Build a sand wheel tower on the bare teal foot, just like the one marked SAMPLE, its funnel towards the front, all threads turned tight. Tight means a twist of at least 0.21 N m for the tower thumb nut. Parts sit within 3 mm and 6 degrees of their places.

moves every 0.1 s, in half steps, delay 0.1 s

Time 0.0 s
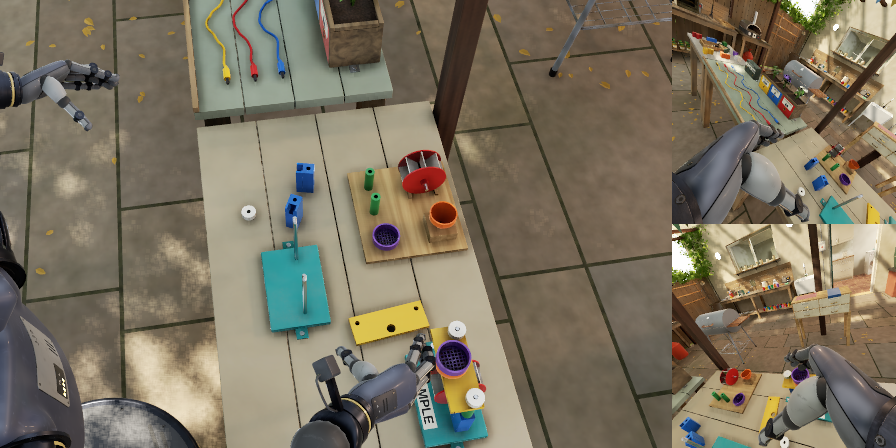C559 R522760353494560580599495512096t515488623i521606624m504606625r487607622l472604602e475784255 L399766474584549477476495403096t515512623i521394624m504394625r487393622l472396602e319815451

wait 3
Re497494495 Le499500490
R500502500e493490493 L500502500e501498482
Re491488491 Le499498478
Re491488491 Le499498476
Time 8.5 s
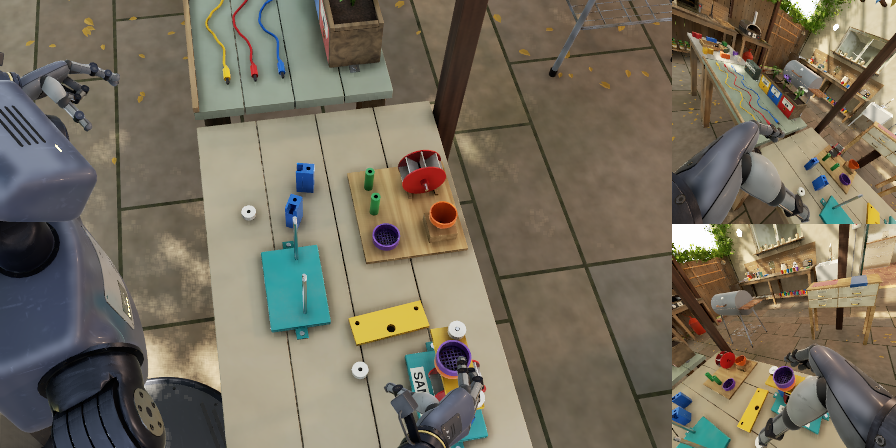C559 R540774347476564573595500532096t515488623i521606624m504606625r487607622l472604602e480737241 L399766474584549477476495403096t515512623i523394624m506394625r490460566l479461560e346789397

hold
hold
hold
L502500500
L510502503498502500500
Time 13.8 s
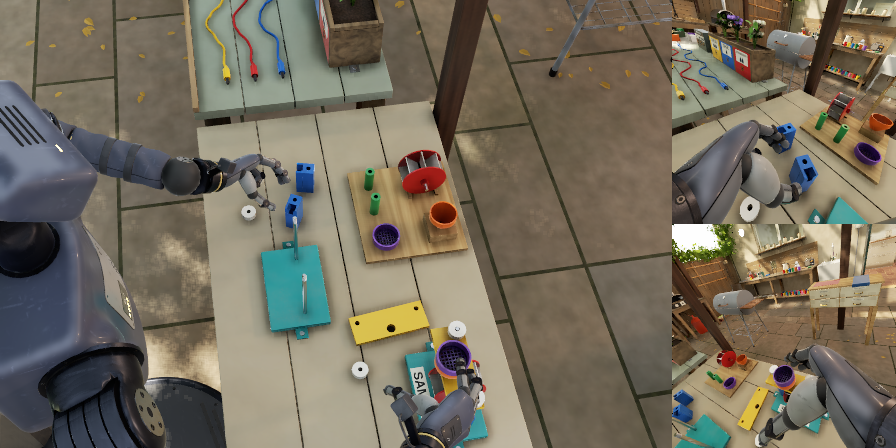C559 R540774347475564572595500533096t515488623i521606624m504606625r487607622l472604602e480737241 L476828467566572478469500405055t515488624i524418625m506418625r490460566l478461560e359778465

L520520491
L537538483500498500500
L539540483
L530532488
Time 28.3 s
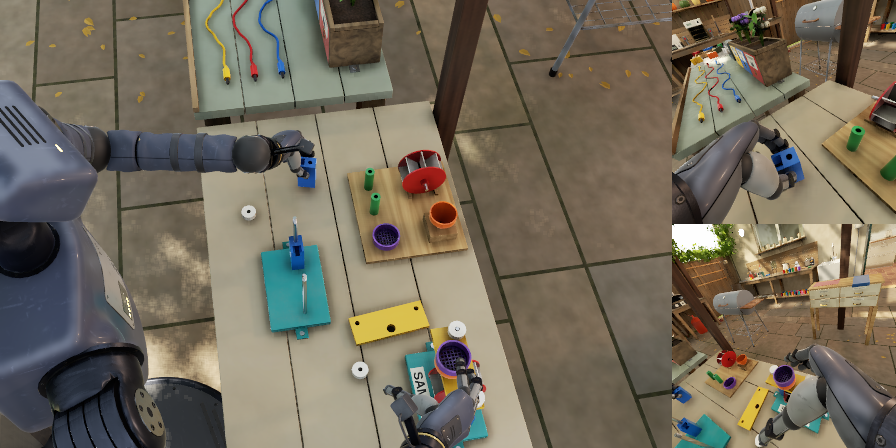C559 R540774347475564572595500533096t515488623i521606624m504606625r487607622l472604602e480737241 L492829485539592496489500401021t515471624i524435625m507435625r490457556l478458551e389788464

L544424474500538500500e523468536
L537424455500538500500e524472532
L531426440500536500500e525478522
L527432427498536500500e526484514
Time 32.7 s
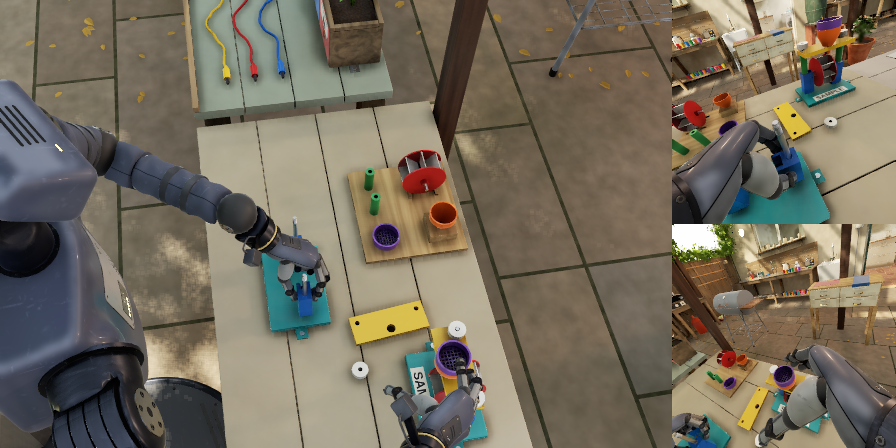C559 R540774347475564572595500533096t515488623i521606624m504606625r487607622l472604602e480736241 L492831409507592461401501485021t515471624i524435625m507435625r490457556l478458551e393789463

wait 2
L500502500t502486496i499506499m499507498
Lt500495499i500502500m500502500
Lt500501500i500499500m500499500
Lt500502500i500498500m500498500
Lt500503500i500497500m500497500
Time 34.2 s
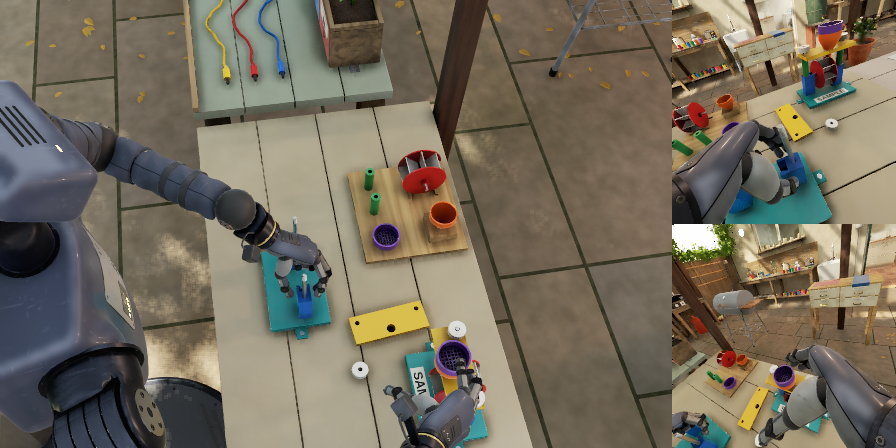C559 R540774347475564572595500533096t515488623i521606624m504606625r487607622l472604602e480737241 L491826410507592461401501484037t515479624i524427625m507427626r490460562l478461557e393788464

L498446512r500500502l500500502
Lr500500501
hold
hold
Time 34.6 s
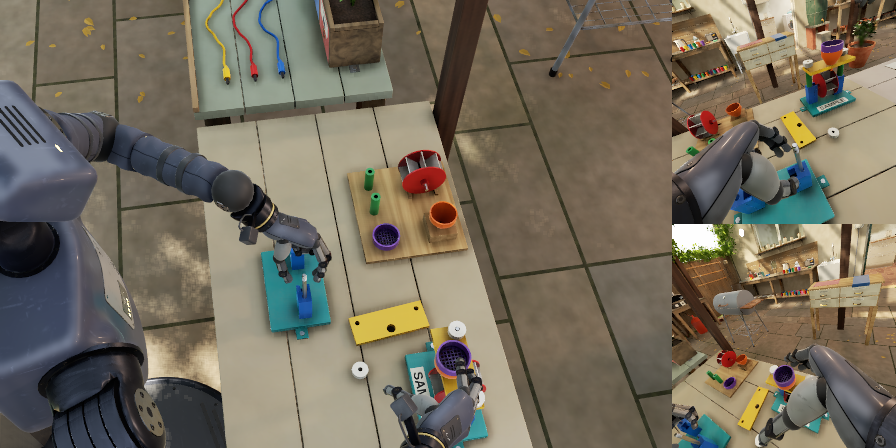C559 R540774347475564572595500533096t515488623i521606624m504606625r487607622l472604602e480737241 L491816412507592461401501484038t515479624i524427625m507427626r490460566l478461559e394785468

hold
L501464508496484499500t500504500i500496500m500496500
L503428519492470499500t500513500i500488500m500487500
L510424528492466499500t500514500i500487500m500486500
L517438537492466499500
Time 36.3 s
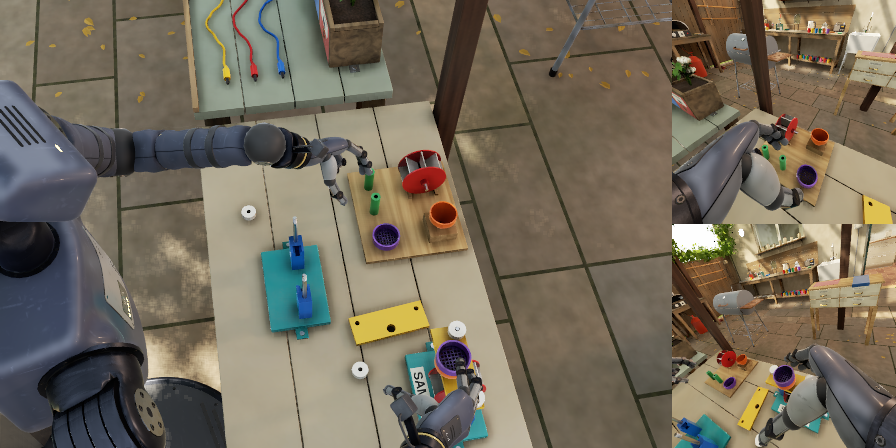C559 R540774347475564572595500533096t515488623i521606624m504606625r487607622l472604602e480737241 L516801456550581471450499413066t515494624i524413625m507412626r490460566l478461559e404789461

L549538568497464492500e538508473
L548538563499464492500e543508468
L545538555499464492500e548508464
L542540548499464492500
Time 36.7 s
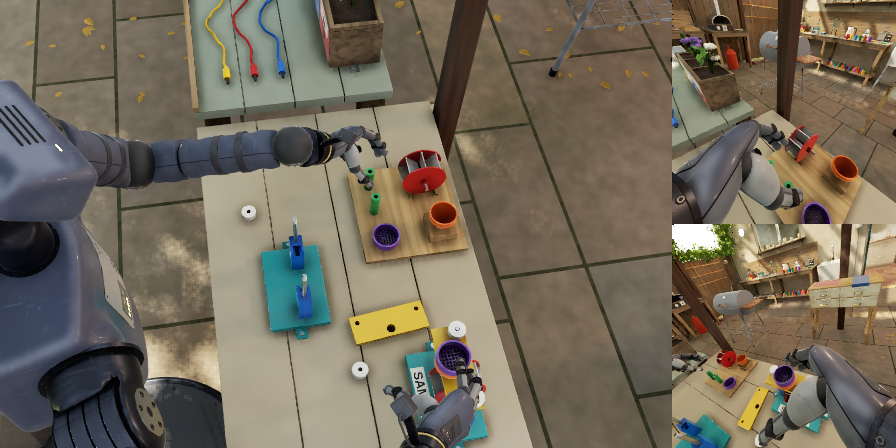C559 R540774347475564572595500533096t515488623i521606624m504606625r487607622l472604602e480736241 L527809471561578483474499403066t515494624i524413625m507412626r490460566l478461559e412791455

L539538540501464492500
L536534533501466492500
L531530523501466490500e550490473
L525526512501466492500e545484484
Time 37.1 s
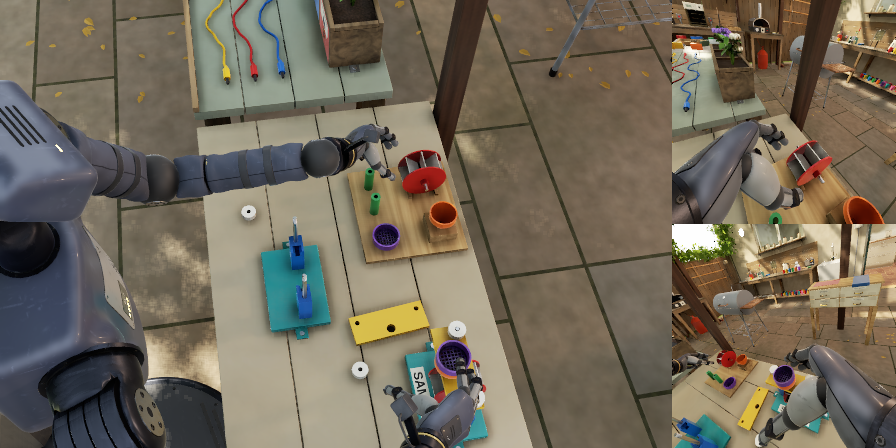C559 R540774347475564572595500533096t515488623i521606624m504606625r487607622l472604602e480737241 L536817481567574500500499400066t515494624i524413625m507412626r490460566l478461559e423791447

L515514506501478494500
hold
hold
hold
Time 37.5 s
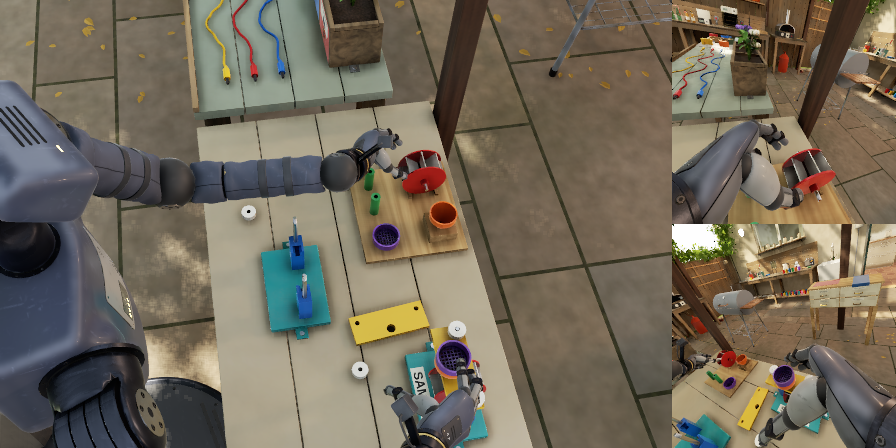C559 R540774347475564572595500533096t515488623i521606624m504606625r487607622l472604602e480737241 L539821483570571511516500401066t515494624i524413625m507412626r490460566l478461559e430789445

L520520503t500495500i500505500m500504500
L540542506m500505500
L542542506t500498500i500501500m500501500
L530532504t501491500i499504500m500504499r500500499l501500499
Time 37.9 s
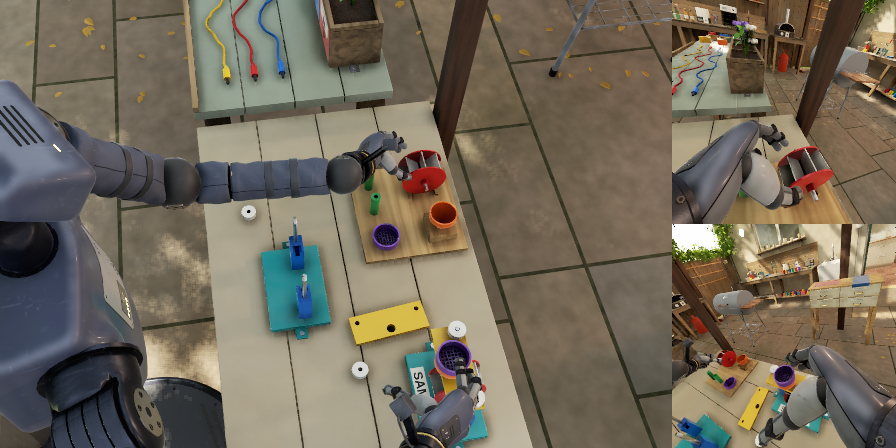C559 R540774347475564572595500533096t515488623i521606624m504606625r487607622l472604602e480737241 L543825484570571511516499401060t515491624i524417625m507415626r490460566l478461559e434787443

L516516502t500497500i500502500m500502500r500500501l501500500
Lt501492500i500505500m500505500r500500499l500499499
Lt500503500i500499500m499500500r500500501l500500501
Lt500498500i500504500m500504500
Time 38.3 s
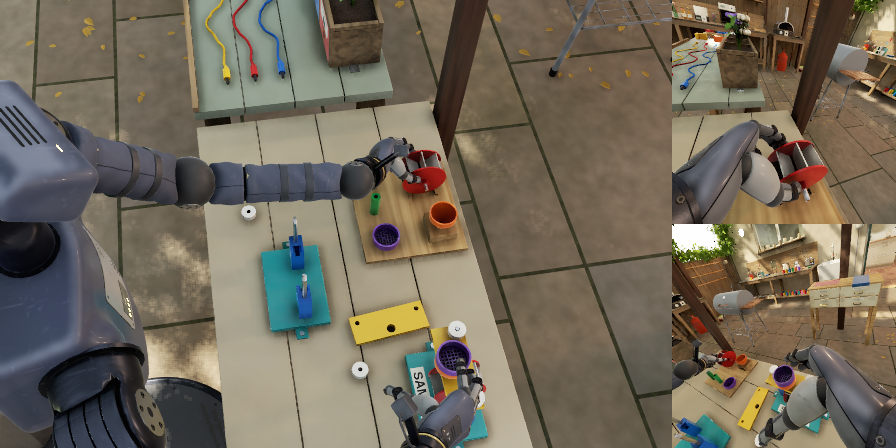C559 R540774347475564572595500533096t515488623i521606624m504606625r487607622l472604602e480737241 L548829485570571511516499401051t515485624i524420625m507419625r490460566l479461559e440784442

Lt500496500i500505500m500505500
Lt500496500
Lt500501500i500501500m500505500
Lt500495499i500502499m500502499r500500499l500500499
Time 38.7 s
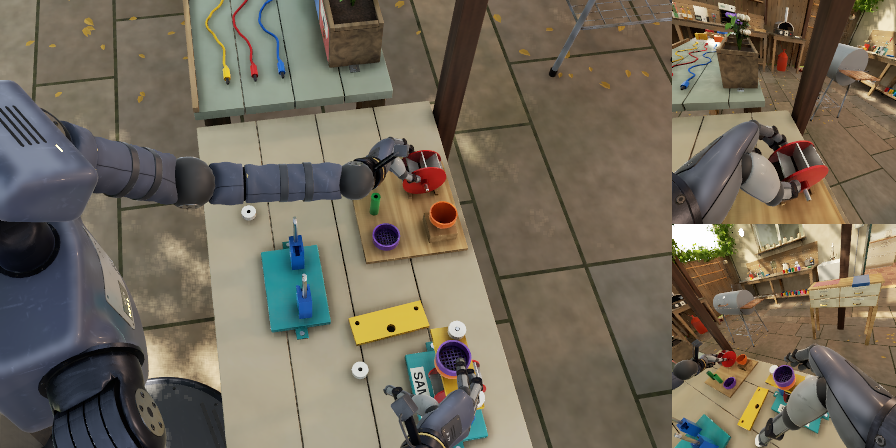C559 R540774347475564572595500533096t515488623i521606624m504606625r487607622l472604602e480737241 L548829485570571511516499401046t515484625i524423625m506423626r490460566l479461560e440784442

Lt501487498i499506499m500504499r500500497l500500498
Lt501478496i499509499m500507498l501500497
Li499510499m500509498r500500497
Lt501479496i499511499m499510498r500500497l501499497
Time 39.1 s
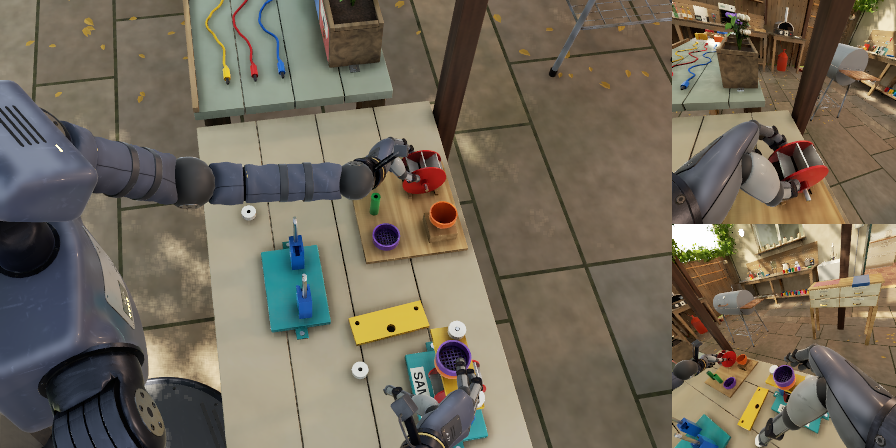C559 R540774347475564572595500533096t515488623i521606624m504606625r487607622l472604602e480737241 L548829485570571511516500401043t515482624i524424625m507424625r490460564l479461557e440784442

Li499511498m499510497r500500497
Lr500500497l500500498
Lr500500497l500500498
hold
L500496500r500499497l500499498
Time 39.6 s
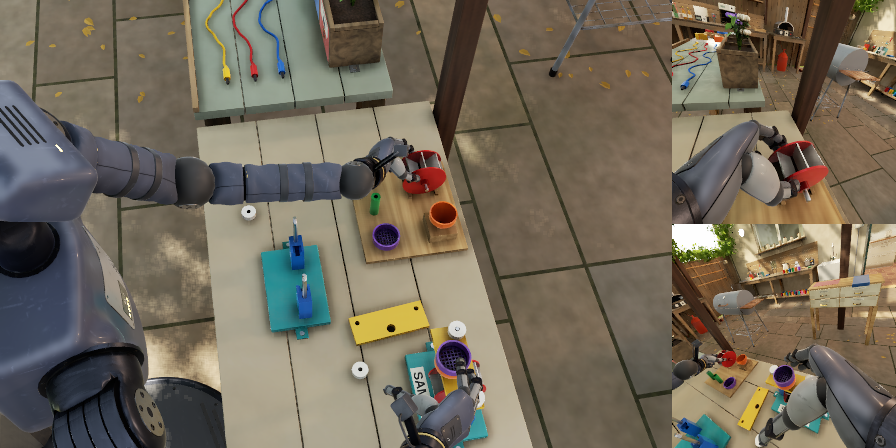C559 R540774347475564572595500533096t515488623i521606624m504606625r487607622l472604602e480737241 L548829485570571511516499401043t515482624i524424625m506424625r490460559l479461554e440784442

L502480500
L506456501
L516432500t502479496r499499499l500499499
L521418495502500498500
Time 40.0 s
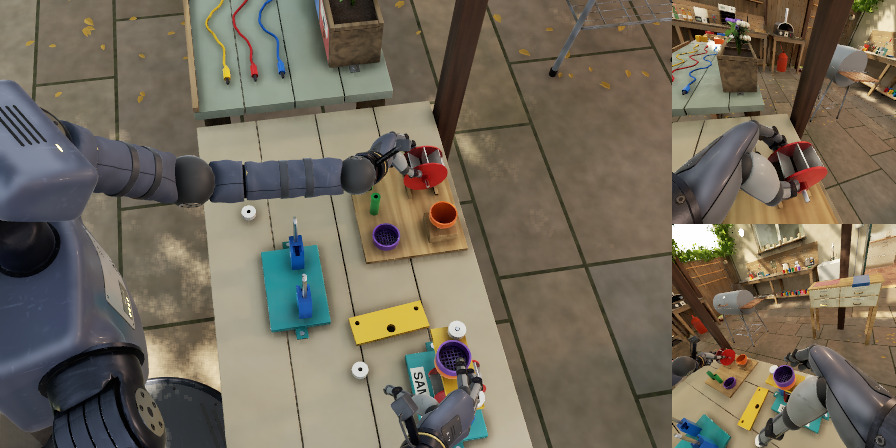C559 R540774347475564572595500533096t515488623i521606624m504606625r487607622l472604602e480737241 L549823485570571511516499401043t514482624i524424625m506424625r490459557l479460552e439784442

L507408479e501496508
L485408464500500498500r500498499l500499499e484508512
L466412455501500496500e472508524
L457416447e472500538
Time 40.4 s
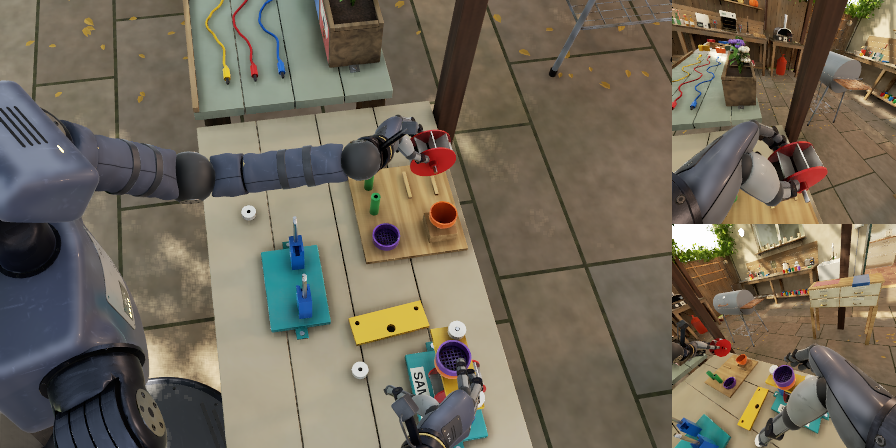C559 R540774347475564572594500533096t515488623i521606624m504606625r487607622l472604602e480737241 L549804479570570512516500401043t515482624i524424625m506424625r490458556l478458551e440783444

L449424444e473502531
L446432442e478510513
L442438439e480514499
L439442435500500498500e481514493
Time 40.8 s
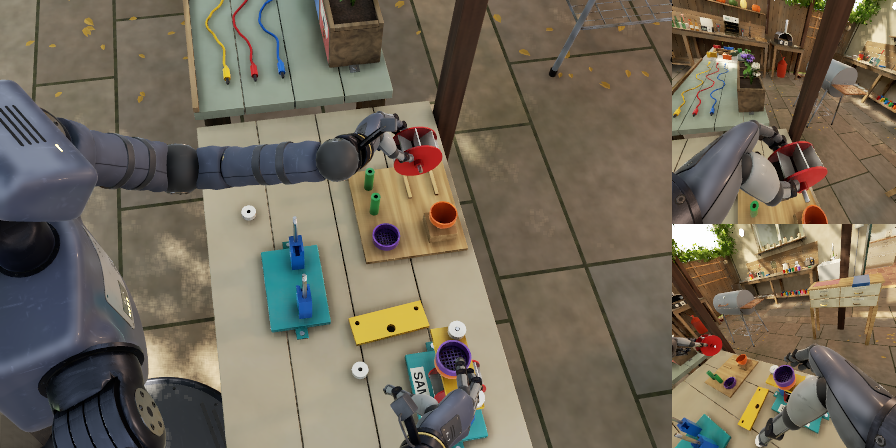C559 R540774347475564572594500533096t515488623i521606624m504606625r487607622l472604602e480737241 L538788467571569512516500401043t515482624i524425625m506424625r490457556l478458551e434784450

L433448434e481516491
L429456433e482518487
L427466433500500498500e480520485
L425478431e478520483
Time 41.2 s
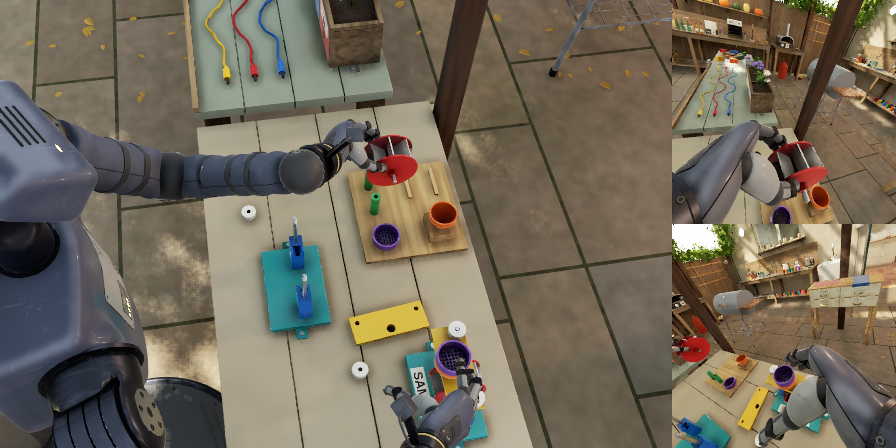C559 R540774347475564572594500533096t515488623i521606624m504606625r487607622l472604602e480737241 L523777453572568512516500401043t515482624i524425625m506424625r490457556l478458551e430788448

L421494430e470530469
L421508430500500498500
L422528434t503479495m500509498
L424544439
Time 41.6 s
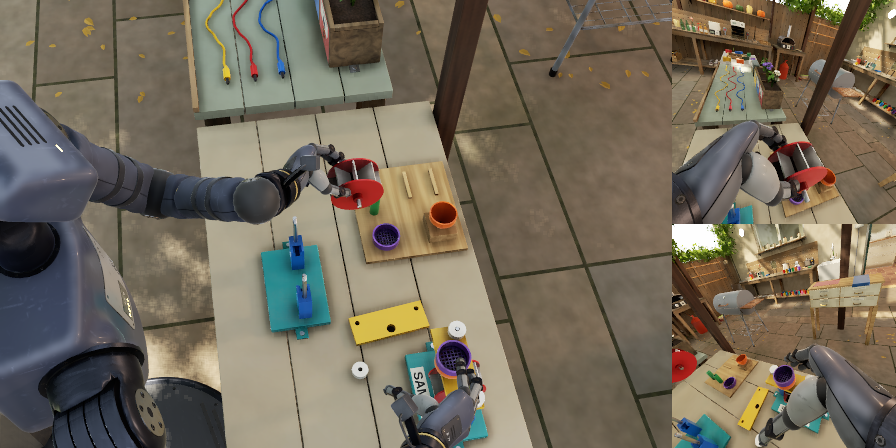C559 R540774347475564572594500533096t515488623i521606624m504606625r487607622l472604602e480737241 L506776438573567512516500401043t515482624i524425625m506424625r490457556l478458551e424793442

L431562446
L440574455498500498500e410532467
L447584462e402528466
L452588469e402520466
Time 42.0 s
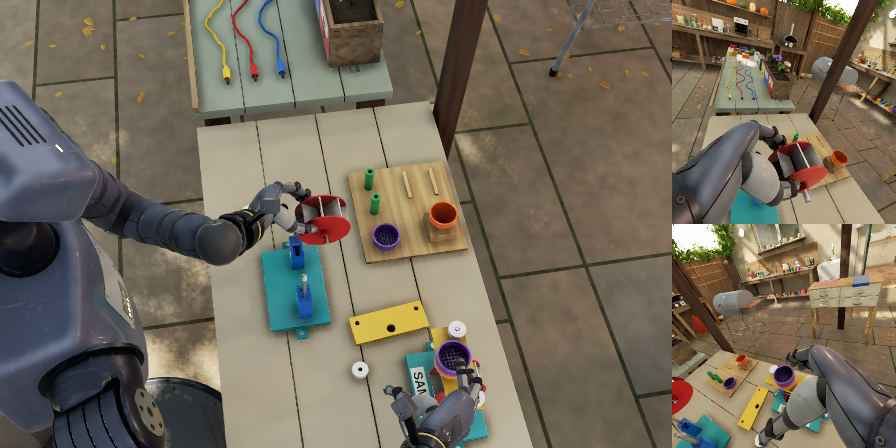C559 R540774347475564572594500533096t515488623i521606624m504606625r487607622l472604602e480737241 L492790427574567512516500401043t515482624i524424625m506424625r490457556l478458551e408801436

L461590476e407514460
L468588481e421506471
L476580486500500498500e443498490
L481568489e462496501
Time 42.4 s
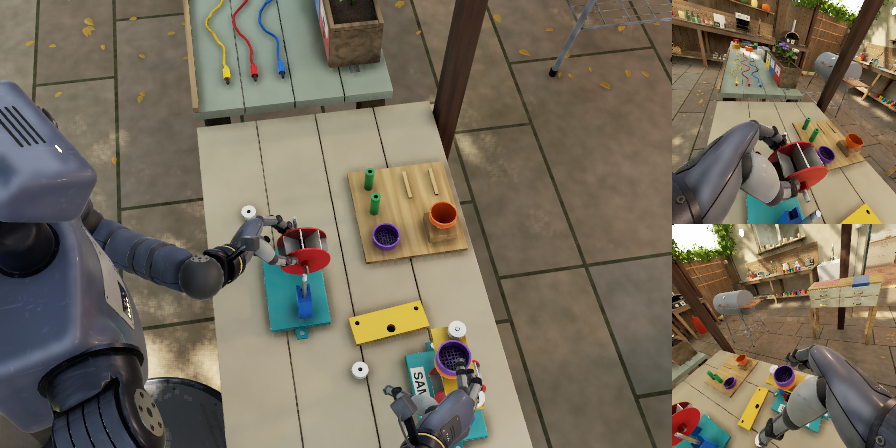C559 R540774347475564572595500533096t515488623i521606624m504606625r487607622l472604602e480737241 L484809422574566512516500401043t515482624i524424625m506424625r490457556l478458551e388804428

L489540494e481498503
hold
hold
hold
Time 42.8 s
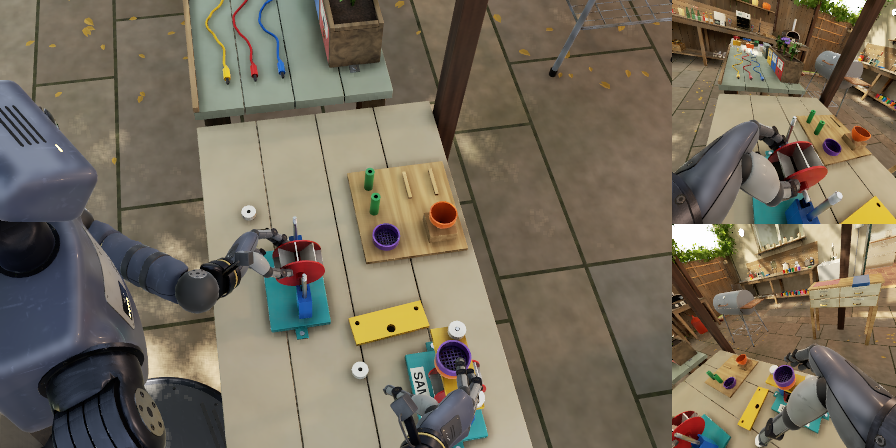C559 R540774347475564572595500533096t515488623i521606624m504606625r487607622l472604602e480737241 L482817421574566512516500401043t515482624i524424625m506424625r490457556l478458551e383803429

hold
L502502500
L504508501
L502520500
L500532500
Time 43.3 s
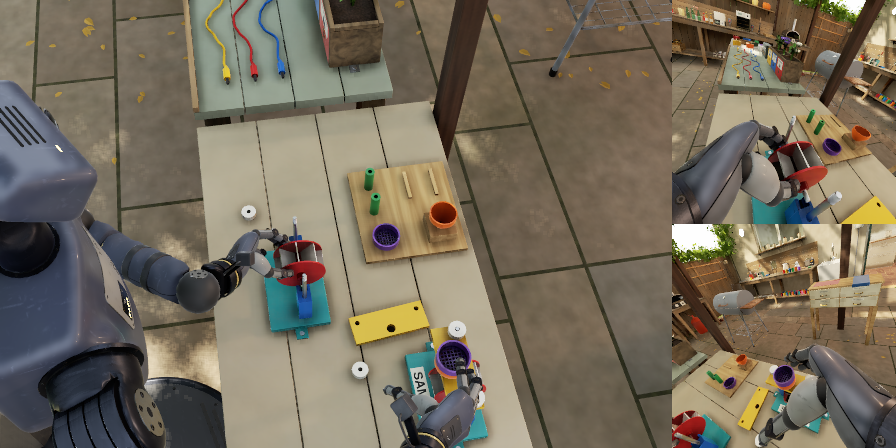C559 R540774347475564572595500533096t515488623i521606624m504606625r487607622l472604602e480737241 L483817421574566512516500401043t515482624i524424625m506424625r490457556l478458551e383803429

L498536500
L498530500
L500516500
hold
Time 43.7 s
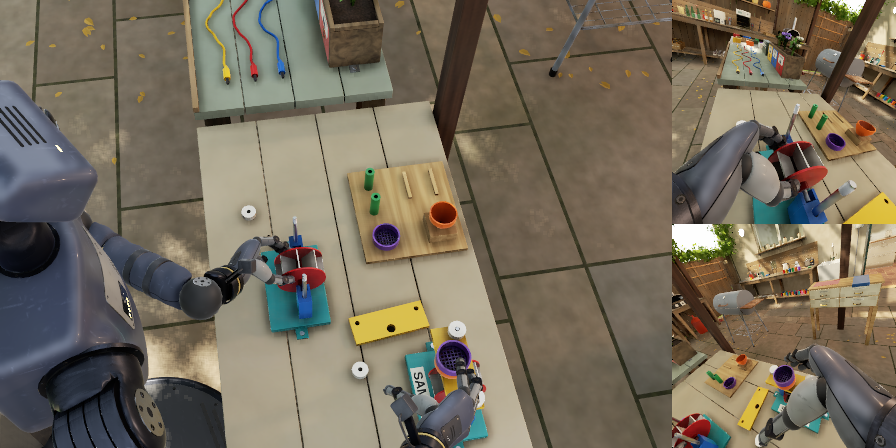C559 R540774347475564572595500533096t515488623i521606624m504606625r487607622l472604602e480737241 L483824421574566512516500401043t515482624i524424625m506424625r490457556l478458551e382803428

hold
Lt501484498i499508499m500507499
Lt500495500i500503500m500502500
Lt500501500i500499500m500499500
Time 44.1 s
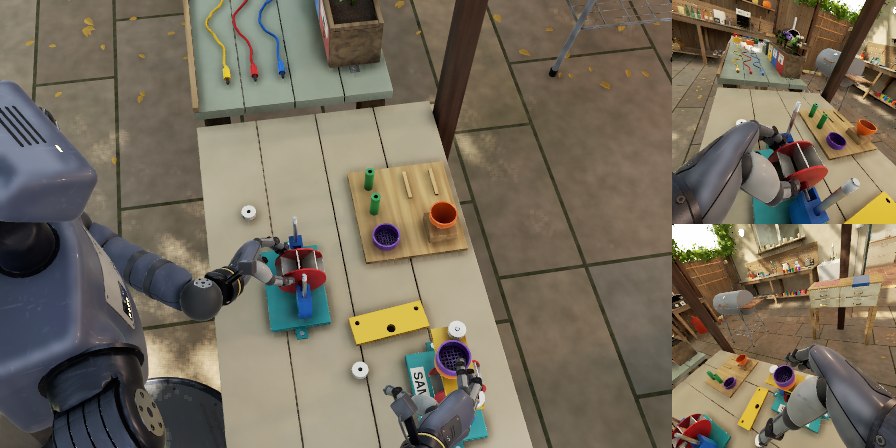C559 R540774347475564572595500533096t515488623i521606624m504606625r487607622l472604602e480737241 L483825421574566512516500401043t515482624i524424625m506424625r490457556l478458551e382803428

Lt500502500i500498500m500498500
Lt500503500i500497500m500497500
Lt500503500i500496500m500496500
Lt500503500i500498500m500498500
Li500499500r500501502l500501501
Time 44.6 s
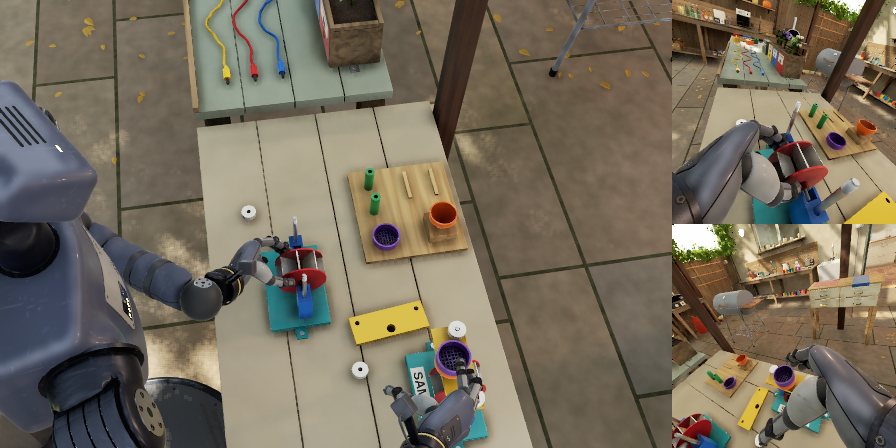C559 R540774347475564572595500533096t515488623i521606624m504606625r487607622l472604602e480737241 L483825421574566512516500401050t515486625i524421625m506420626r490457556l478458551e382803428

L496498499t500504500i500497500m500497500r500502506l501502505
L486488498i500496500m500496500r500501504l500502504
L472478496r500501506l501502506
L458466494r500501505e475494508
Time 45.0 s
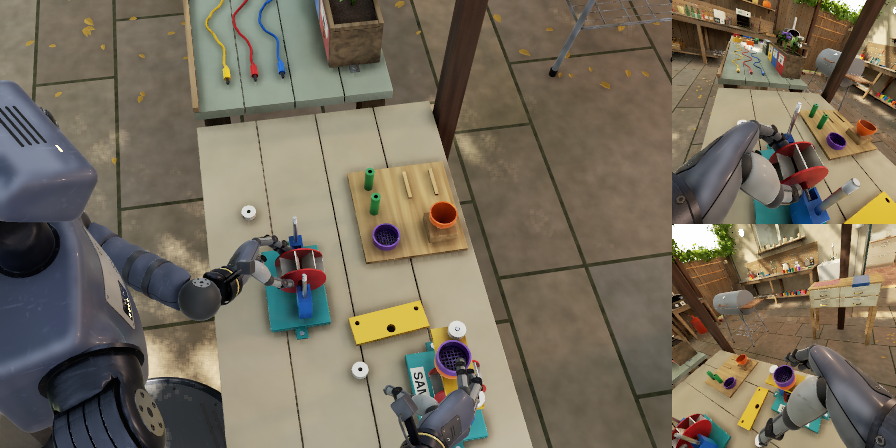C559 R540774347475564572595500533096t515488623i521606624m504606625r487607622l472604602e480737241 L482824421574566512516500401058t515490625i524417625m506417626r490459560l478460555e381803428

L454460494l501500504
L468472497l500500502
Lr500500501
L500500500
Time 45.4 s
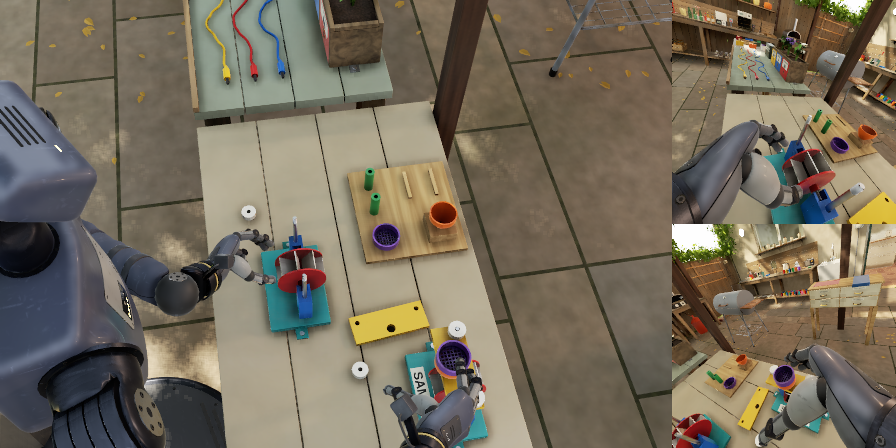C559 R540774347475564572595500533096t515488623i521606624m504606625r487607622l472604602e480737241 L474817420574566512516500401060t515490625i524416625m506416625r490460565l479461559e375802430

hold
hold
hold
Lt500501500i500499500m500501500
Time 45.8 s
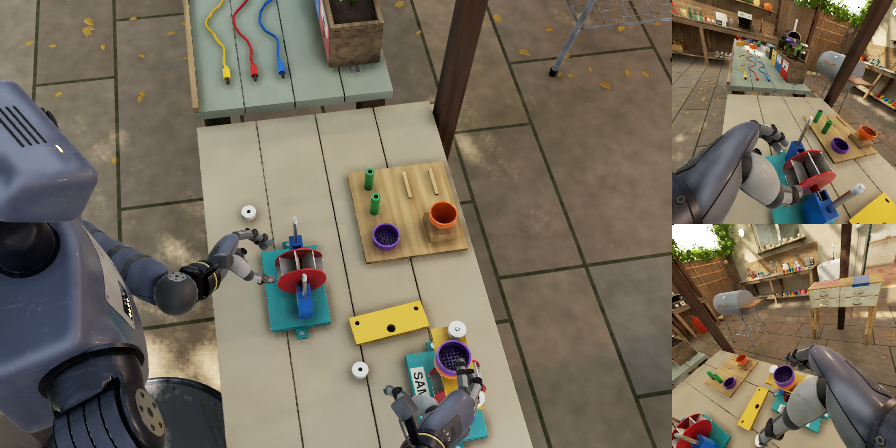C559 R540774347475564572595500533096t515488623i521606624m504606625r487607622l472604602e480737241 L474817420574566512516500401060t515491625i524416625m506416625r490460566l478461560e375802430

Lt500505501i498493501m499512496
Lt500513500i495486500m498530481
Lt500518499i494483499m499536462
Lt500516498i493486498m501526459
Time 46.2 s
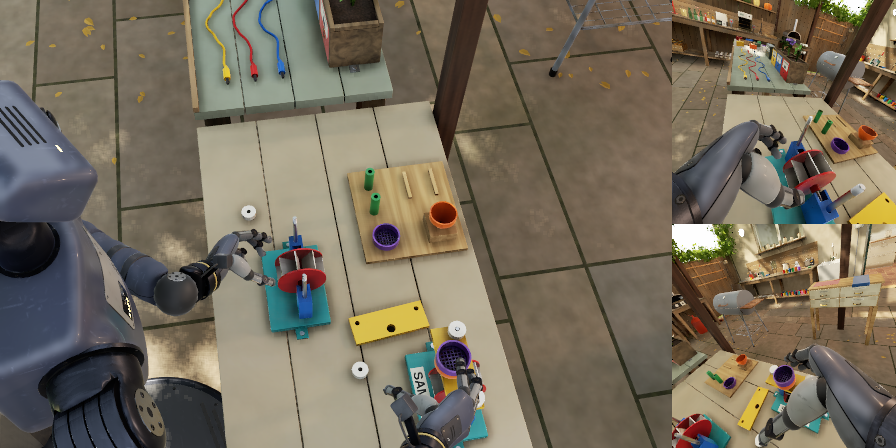C559 R540774347475564572595500533096t515488623i521606624m504606625r487607622l472604602e480737241 L474817420574566512516500401063t515499625i520405626m505439613r490460566l478461560e375802430

Li496493498
hold
Lm500501494
hold
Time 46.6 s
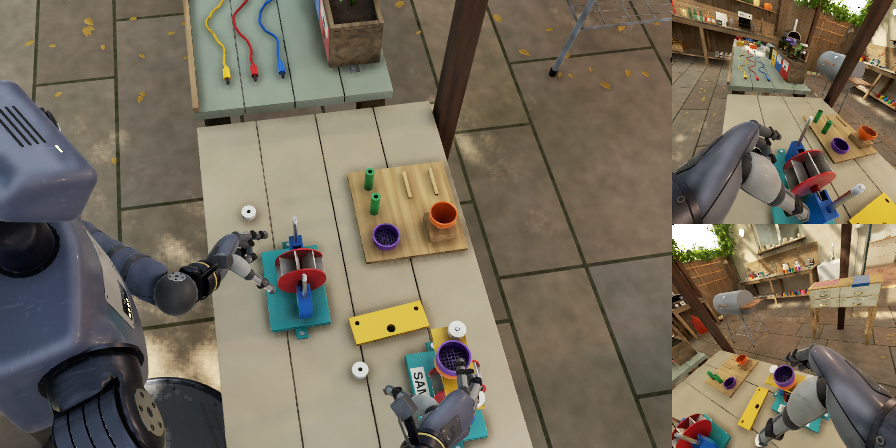C559 R540774347475564572595500533096t515488623i521606624m504606625r487607622l472604602e480737241 L474817420574566512516500401071t515512623i515395624m506457578r490460566l478461560e375802430

L483492508500502500500t500488501i500508501m500500497
L453476520500508498500t500484501i500511501
L449472545501512496500t500486501i500513501e439462574
L473484579501512494500t500488500i500513500e454450596
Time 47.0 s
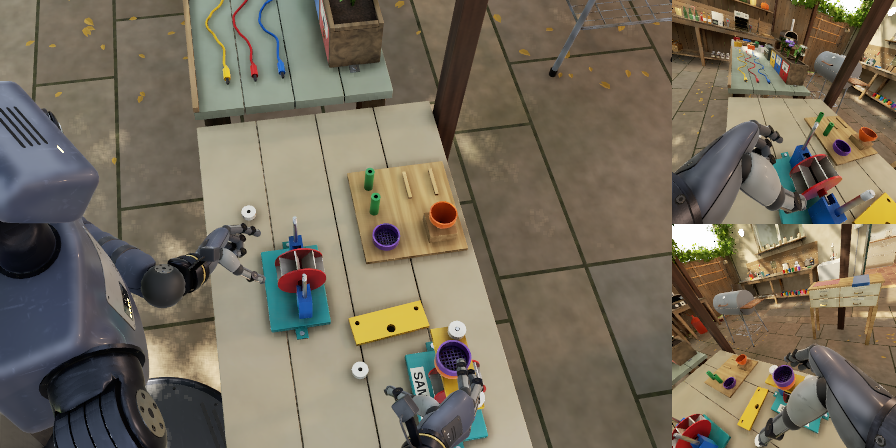C559 R540774347475564573595500533096t515488623i521606624m504606625r487607622l472604602e480737241 L468813423575565509512500401054t515499624i515404625m506457575r490460566l478461560e370800433

L504498598501512496500t500486500i500514500e474448599
L526508601500510498500t500487500i500512500e491452590
L539512598500508498500t500489500i500512500e503458575
L543514595500506498500t500497500i500505500m500500499e511462564
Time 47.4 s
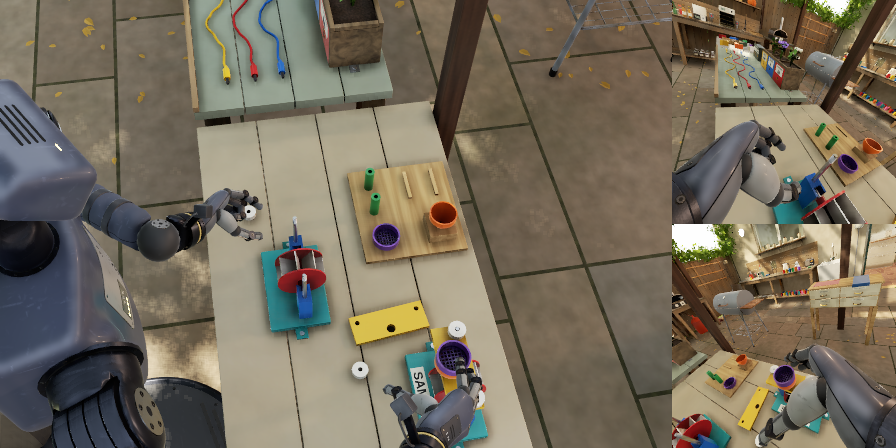C559 R540774347475564572595500533096t515488623i521606624m504606625r487607622l472604602e480737241 L469813443578563503504500400031t515484624i515421625m506457575r490460566l478461560e364789453

L546516589500506498500t500501500e517468553
L552520586500506498500t500498500i499502500e524476542
L559524583500506498500t500495499i500507499e532486531
L566526578500506498500t500497500i500502500m500500501e537494523
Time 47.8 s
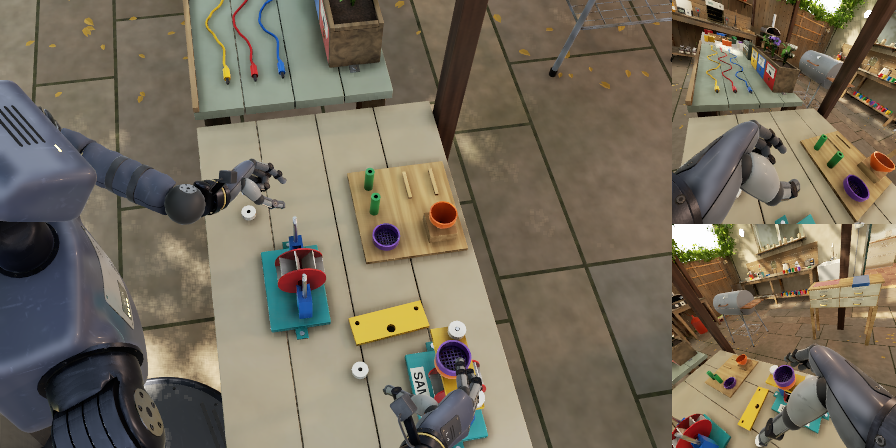C559 R540774347475564572595500533096t515488623i521606624m504606625r487607622l472604602e480737241 L480817462579562499499500400026t515481625i515425625m506457574r490460566l478461560e367782465

L568526572500506498500t500495499i500505499m500499500e546502517
L574528565500506498500t501489498i501510498m500500497r500500497l501499498e553508510
L579532558500506498500t500501500i500499500m500500501r500500501l501500500e563512501
L582536548500506498500m500500501r500500501e570516494
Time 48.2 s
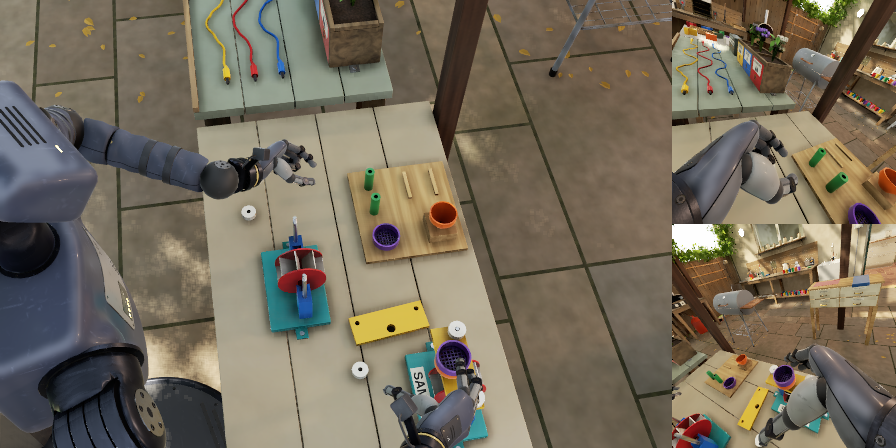C559 R540774347475564572595500533096t515488623i521606624m504606625r487607622l472604602e480737241 L496823478580560495494500400013t516473623i516434624m506457572r490460564l479461558e377782469

L580536536500506498500e572518490
L576534523e571518486
L555524510500504500500e555512486
L526512500
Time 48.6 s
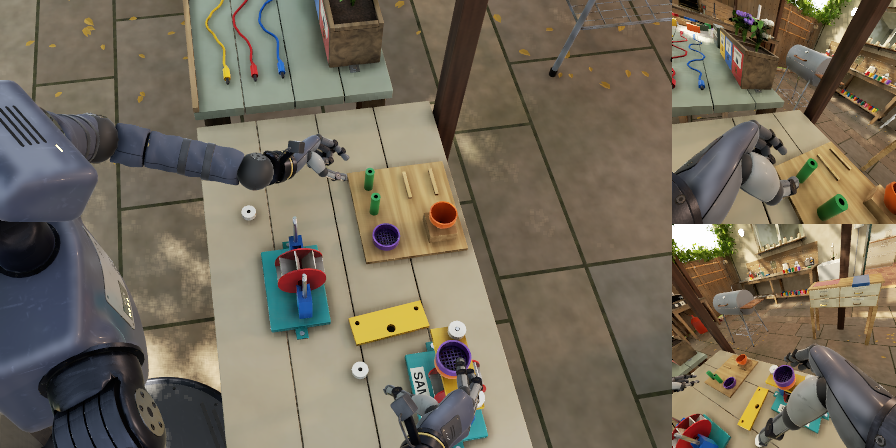C559 R540774347475564572595500533096t515488623i521606624m504606625r487607622l472604602e480737241 L512830485581559492491499400022t515479624i515427625m506456574r490460566l479461560e392785468

hold
hold
hold
hold
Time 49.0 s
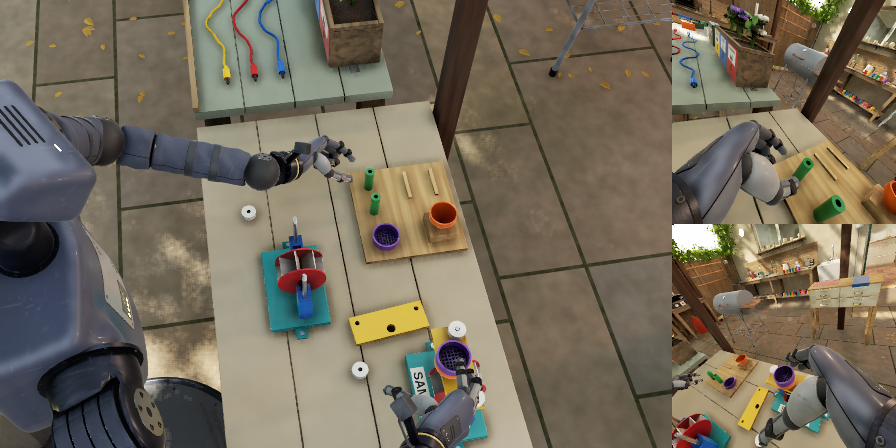C559 R540774347475564572595500533096t515488623i521606624m504606625r487607622l472604602e480736241 L514831485580559492490500401022t515479624i515427625m506456574r490460566l479461560e395786466

hold
hold
hold
L525518497t500496500i500503500
L547534495
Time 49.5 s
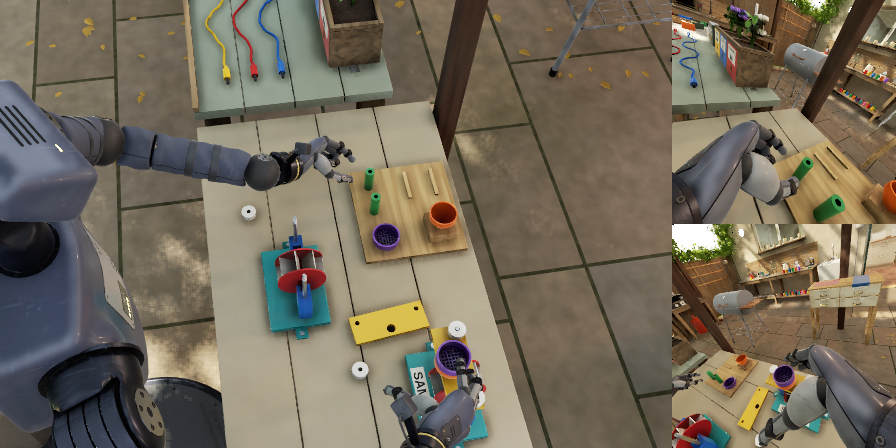C559 R540774347475564572595500533096t515488623i521606624m504606625r487607622l472604602e480736241 L514831485580559492490500401022t515479624i515427625m506456574r490460566l479461560e395786466

L551536493t500496500
L539526495t500499500i500501500
L519514497t500493499i500507499m500500499r500500499l500500499
Lt500499500i499500500m500500501r500501500l500499500
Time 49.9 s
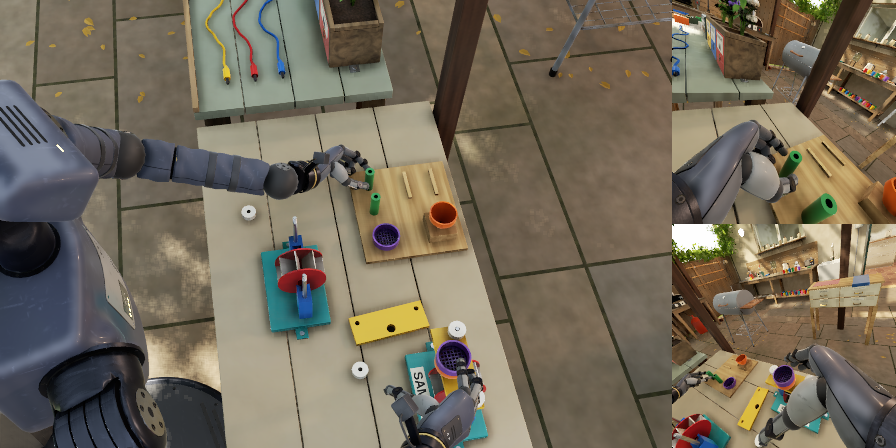C559 R541775347475564572595500533096t515488623i521606624m504606625r487607622l472604602e480736241 L524838484580559491490500401017t515475624i516430625m506456574r490460566l479461560e405789460

Lt501492499i501507499m500500499r500500499l500500499
Lt500500501i500500501m500500501r500500501l500500501
Lt500498501i500502501
Lt499498501i499502501
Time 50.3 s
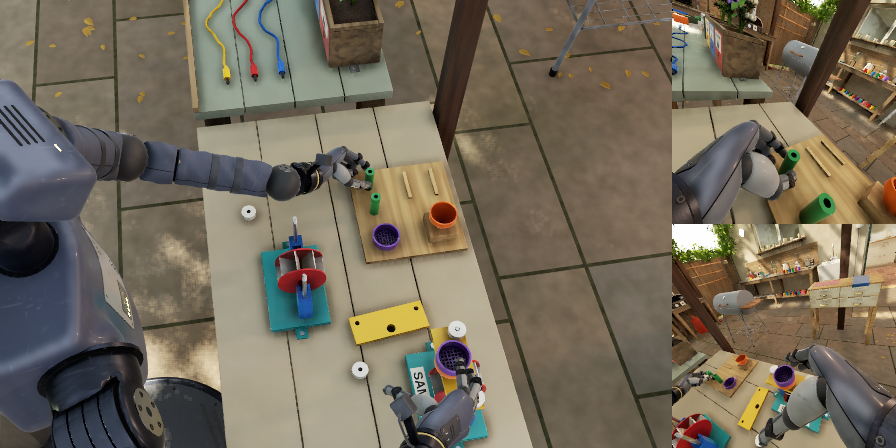C559 R540774347475564572595500533096t515488623i521606624m504606625r487607622l472604602e480736241 L524838484580559492490500401009t516469624i516435625m506457573r490460565l479461559e406790460

Lt500496500i500504500
Lt500495500i500506500
Lt500495500i500506500
Lt501493498i501507498m500500499r500500499l500500499
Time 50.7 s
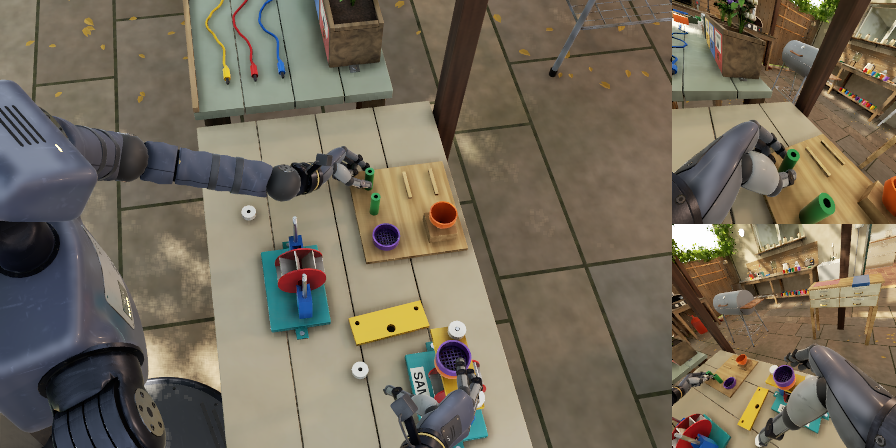C559 R540774347475564572595500533096t515488623i521606624m504606625r487607622l472604602e480736241 L524838484580559492490500401006t515468625i515436626m506457574r490460566l479461560e406790460

Lt501485495i502514495m500500497r500500497l500500497
Lt502479492i503519492l501500497
Lm500500497r500500497
Lt502479492i504520492m500500497r500500497l501499497
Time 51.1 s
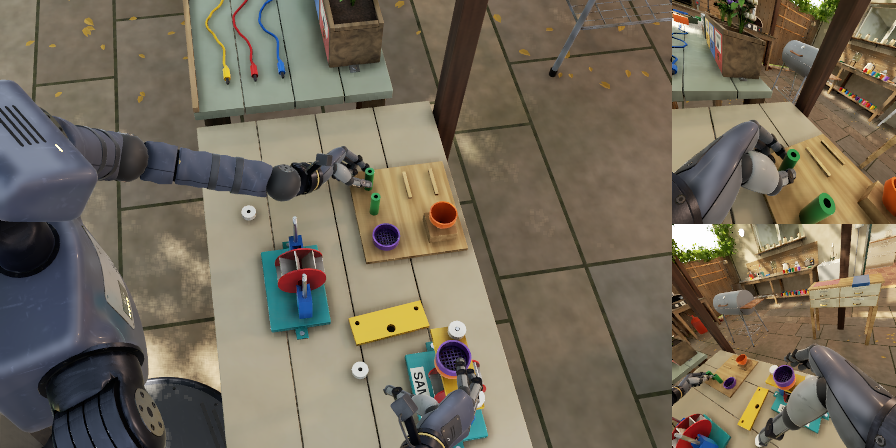C559 R540774347475564572595500533096t515488623i521606624m504606625r487607622l472604602e480737241 L524839484580559492490500401004t515466625i515438625m506456572r490460564l479461558e406790460

Lm500500497r500500497
Lm500500497r500500497l500500498
Lm500500497r500500497l500500498
hold
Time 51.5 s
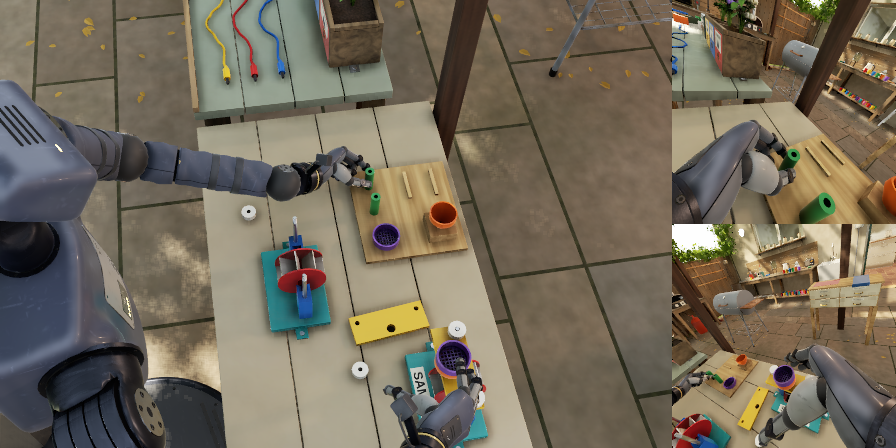C559 R540774347475564572595500533096t515488623i521606624m504606625r487607622l472604602e480736241 L524839484580559492490500401004t515466624i517438626m506456568r490460561l479460555e406790460

L500498502m500500497r500499497l500499498
L499498504
hold
Lm500499498r499499499l500499499
